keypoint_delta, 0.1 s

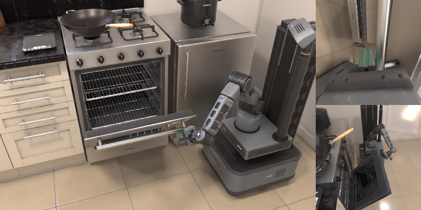R 119 1058 1236, -55 45 70, -28 -89 36, 0. Camera 1584, 0 57 82, 100 1 0

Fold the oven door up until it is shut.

R481453537511507503511508504
